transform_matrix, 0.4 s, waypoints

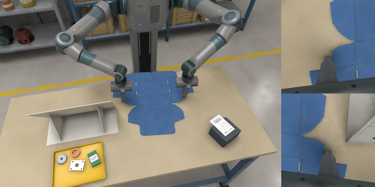R 556 -265 14, 0 -3 -100, -13 -99 3, 0. L 608 140 14, 0 4 -100, -13 -99 -4, 0. Base. Camera 1367 -257 1068, -62 9 -78, 18 98 -4
right matrix: 0.992 -0.130 -0.001 0.556 -0.130 -0.991 -0.032 -0.265 0.003 0.032 -0.999 0.014; gripper: 0.000
left matrix: 0.992 -0.128 0.003 0.608 -0.128 -0.991 0.036 0.140 -0.002 -0.036 -0.999 0.014; gripper: 0.000
base: 0.000 0.000 0.000

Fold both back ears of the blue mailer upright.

right matrix: 0.992 -0.130 -0.001 0.555 -0.130 -0.991 -0.032 -0.262 0.003 0.032 -0.999 0.014
left matrix: 0.992 -0.128 0.003 0.607 -0.128 -0.991 0.036 0.136 -0.002 -0.036 -0.999 0.014
